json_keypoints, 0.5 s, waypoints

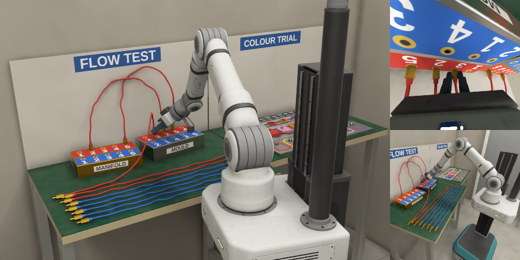R 205 -704 882, 60 -47 -65, 62 79 1, 14. Base. Camera 451 1033 1532, -22 -91 -35, -97 24 -2
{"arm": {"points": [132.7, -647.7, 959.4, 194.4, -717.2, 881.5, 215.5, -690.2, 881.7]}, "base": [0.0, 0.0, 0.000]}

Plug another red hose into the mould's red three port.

{"arm": {"points": [132.5, -646.7, 962.1, 189.6, -722.2, 884.2, 220.0, -683.3, 884.5]}, "base": [0.2, 0.0, 0.000]}
